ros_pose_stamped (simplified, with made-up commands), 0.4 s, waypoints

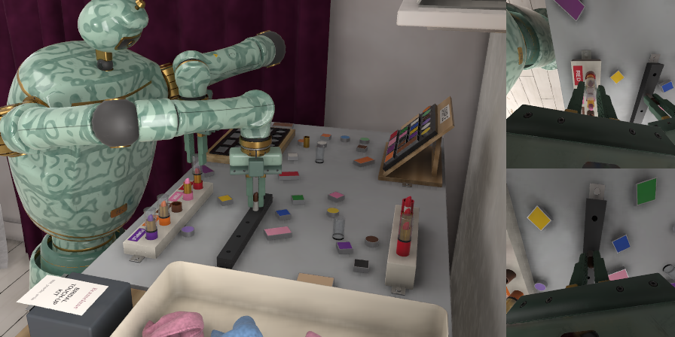R 585 30 44, 1 0 -100, 81 59 0, 12. L 408 42 102, 1 0 -100, 100 7 1, 23. Base. Camera 1199 -888 590, -52 76 -39, 83 56 0
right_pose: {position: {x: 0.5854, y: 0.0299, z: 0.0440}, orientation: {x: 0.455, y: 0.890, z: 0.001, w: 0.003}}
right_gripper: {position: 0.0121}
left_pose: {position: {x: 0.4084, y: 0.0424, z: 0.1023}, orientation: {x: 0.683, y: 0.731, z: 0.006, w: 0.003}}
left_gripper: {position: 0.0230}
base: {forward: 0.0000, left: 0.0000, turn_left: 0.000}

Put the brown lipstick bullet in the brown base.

right_pose: {position: {x: 0.5850, y: 0.0304, z: 0.0443}, orientation: {x: 0.456, y: 0.890, z: 0.001, w: 0.003}}
right_gripper: {position: 0.0098}
left_pose: {position: {x: 0.4083, y: 0.0419, z: 0.0995}, orientation: {x: 0.683, y: 0.731, z: 0.006, w: 0.003}}
left_gripper: {position: 0.0006}
base: {forward: 0.0000, left: -0.0001, turn_left: 0.000}
